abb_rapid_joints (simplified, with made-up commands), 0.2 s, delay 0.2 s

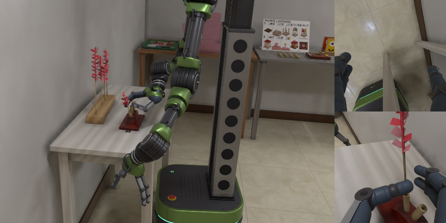R joints -68 6 93 15 -55 70, 339 321 823, 69 49 -54, 72 -54 43, 9, tips 0 23 121, 12 49 146, -12 49 146. L joints 70 17 53 46 -80 66, 325 621 613, 12 2 -99, 86 -51 9, 126, tips 0 75 145, 12 -74 147, -12 -74 147. Torso joints 584. Camera 199 1739 1381, 0 -93 -36, -100 -2 4
T_ROB_R: MoveAbsJ [-68.2,6.1,93.0,15.2,-54.6,70.2], v10, fine, tool0;
T_ROB_R: g_MoveTo 8.8;
T_ROB_R: Set_thumb [0.0,23.1,121.4];
T_ROB_R: Set_index [11.5,48.7,146.2];
T_ROB_R: Set_middle [-11.5,49.2,146.2];
T_ROB_L: MoveAbsJ [70.0,17.4,53.0,46.0,-80.4,65.9], v10, fine, tool0;
T_ROB_L: g_MoveTo 126.1;
T_ROB_L: Set_thumb [0.0,75.2,145.4];
T_ROB_L: Set_index [11.5,-74.1,146.5];
T_ROB_L: Set_middle [-11.5,-74.1,146.5];
Set_torso [583.9];

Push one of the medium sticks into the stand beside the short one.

T_ROB_R: MoveAbsJ [-62.2,-5.1,104.3,22.8,-46.2,62.9], v300, fine, tool0;
T_ROB_R: g_MoveTo 8.9;
T_ROB_R: Set_thumb [0.0,23.3,121.1];
T_ROB_R: Set_index [11.5,48.9,146.2];
T_ROB_R: Set_middle [-11.5,49.6,146.2];
